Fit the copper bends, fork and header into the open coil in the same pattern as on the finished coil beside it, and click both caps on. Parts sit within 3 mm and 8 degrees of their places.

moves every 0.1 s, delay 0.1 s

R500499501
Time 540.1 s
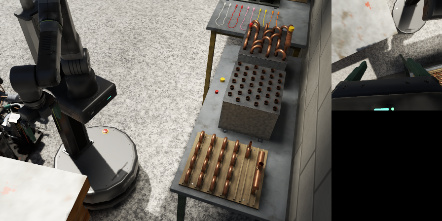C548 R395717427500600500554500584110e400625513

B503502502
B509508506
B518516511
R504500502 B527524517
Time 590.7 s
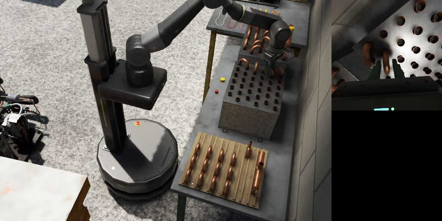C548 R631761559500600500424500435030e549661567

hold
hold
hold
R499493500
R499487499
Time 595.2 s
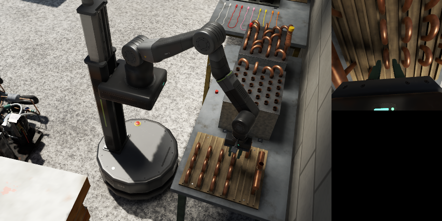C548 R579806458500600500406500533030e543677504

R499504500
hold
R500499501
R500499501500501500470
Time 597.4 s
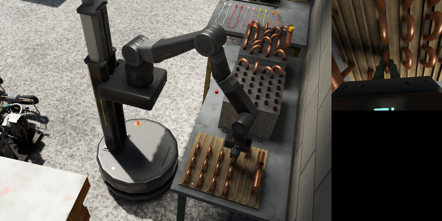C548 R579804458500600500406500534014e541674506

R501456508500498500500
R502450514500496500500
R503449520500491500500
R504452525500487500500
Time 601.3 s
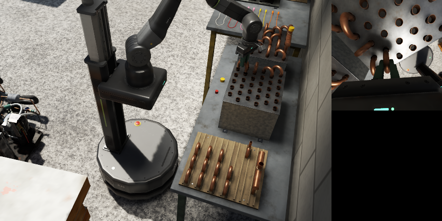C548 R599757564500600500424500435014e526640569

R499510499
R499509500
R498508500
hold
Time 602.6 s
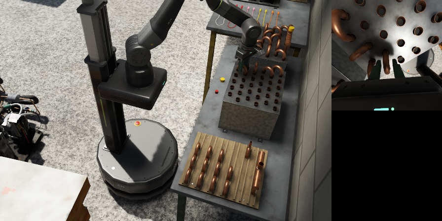C548 R599761564500600500424500435030e529642569

hold
hold
R499494500
R499487499
R498479499
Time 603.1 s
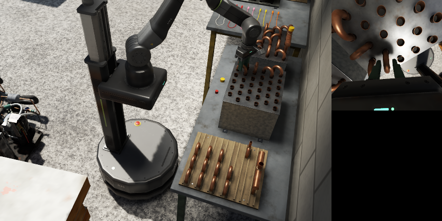C548 R599759564500600500424500435030e527641569

R497476496
R494478484
R490484470500501500500
R485491459500507500500
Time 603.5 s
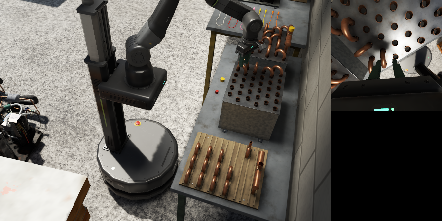C548 R597750557500600500423500436030e522637565

R482498452500513500500
R481503448500516500500
R482505448500517500500
R482507449500517500500
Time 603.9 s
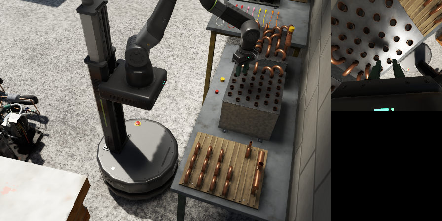C548 R590751537500600500412500452030e519636558

R482509450500517500500
R482512450499516500500
R482513450499516500500
R482514451500517500500
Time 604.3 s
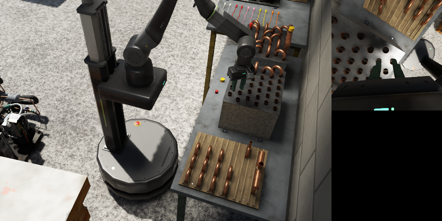C548 R582756512500600500402500479030e520637545

R483516452500517500500
R483518452499516500500
R483519453499516500500
R483521454499517500500
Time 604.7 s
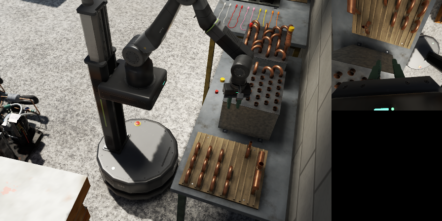C548 R575764491500600501400500504030e523642533

R484524455499517500500
R485527457500516500500
R485531460500515501500
R487535465499511500500
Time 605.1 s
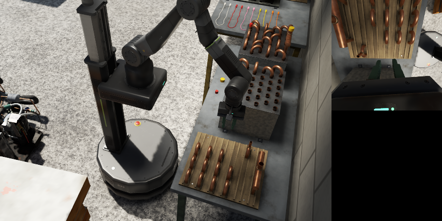C548 R569777471500600501404500529030e527650519

R490538472499505500500
R494534483
R497528493
R498519499
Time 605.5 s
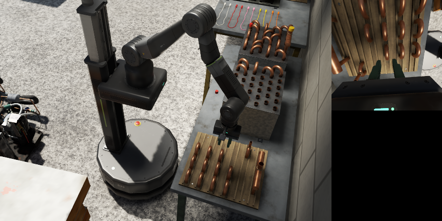C548 R566790463500600501406500533030e531659510

R499511501
R500504502
hold
hold
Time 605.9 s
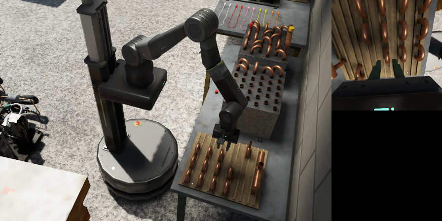C548 R566795463500600500406500533030e533662508

hold
hold
hold
R500499502
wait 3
R499508501
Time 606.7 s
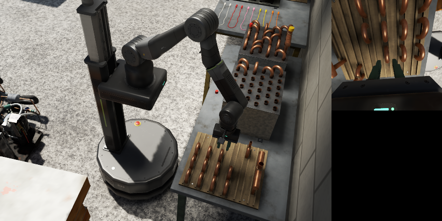C548 R566795463500600500406500533030e533662508

R499518501
R499525501
R500526501
R499520501
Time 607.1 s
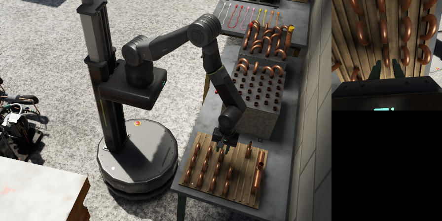C548 R566804463500600500406500533030e536667506

R499511501
R499504501
hold
hold
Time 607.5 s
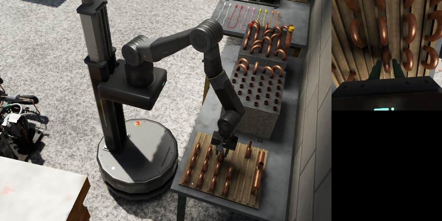C548 R566808463500600500406500533030e538671504

R500499500500501500470
hold
hold
hold
hold
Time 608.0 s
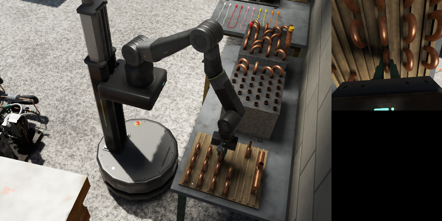C548 R566808463500600500406500534014e538672504

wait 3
R499493501
R499485501
R500474502
R501464504
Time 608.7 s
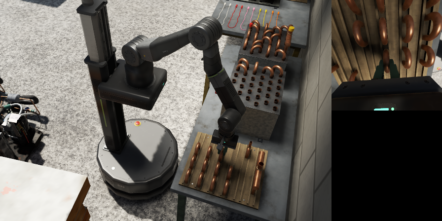C548 R566802463500600500406500534014e536667506

R503455508500503500500
R507449512500507500500
R510448518500512500500
R513451523500515500500
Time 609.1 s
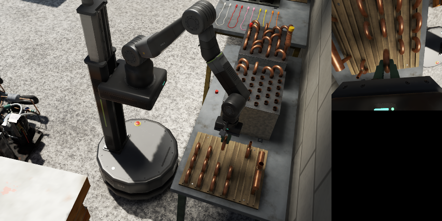C548 R569781468500600500410500544014e529654516

R516456529500516500500
R518459533500516500500
R520463536501515500500
R522467538501515500500
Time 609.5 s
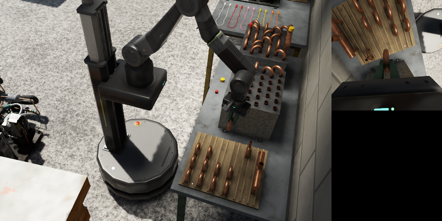C548 R577763482500600500423500564014e524644529

R524472541500516500500
R525474543500516500500
R525478544500516500500
R525481544500516500500
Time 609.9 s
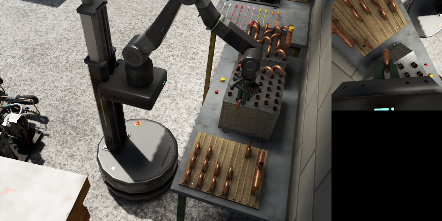C548 R588752500500600499441500581014e523640540

R526484545501516500500
R527487546501516499500
R527490547500516499500
R527493547500516500500
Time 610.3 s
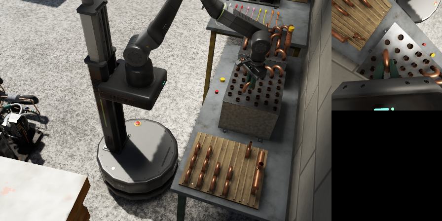C548 R600746521500600499463501593014e525640550

R527496547501516500500
R527500547501515500500
R526505546500509500500
R524510542
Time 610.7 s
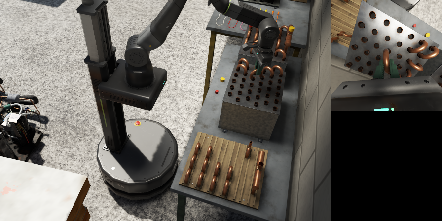C548 R612746542499600500482500598014e532644559

R517515530
R509517517501500499500
R503514507
R500510501
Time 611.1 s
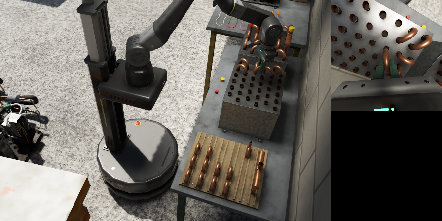C548 R617753551500600500482500598014e537649563

R498505499
hold
hold
hold
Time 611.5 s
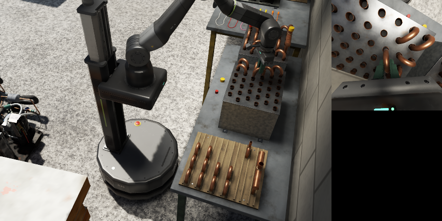C548 R617755551500600500482500598014e538649563

hold
hold
R499499499
hold
hold
R498499499
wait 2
R499503500
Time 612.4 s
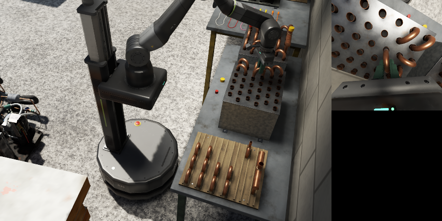C548 R617755551500600500482500598014e538649563

R499508500
R498510500
R498509499
R499509499
